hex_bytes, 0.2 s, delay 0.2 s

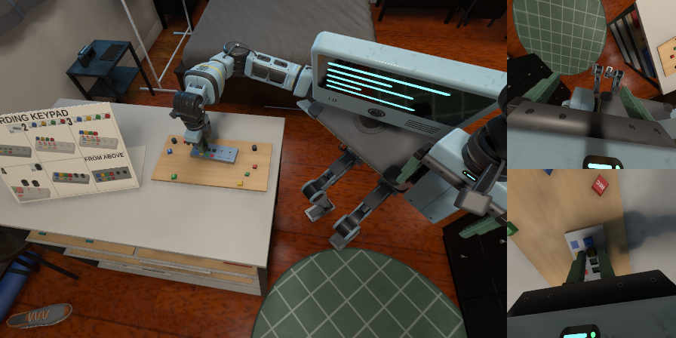R -217 724 569, 0 100 0, 24 0 97, 23. L 286 393 180, 0 100 0, -56 0 83, 110. Base. Camera 766, -4 84 54, 100 4 0

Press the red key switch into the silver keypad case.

8008008008087F6805BFE800800800800800800000800800800
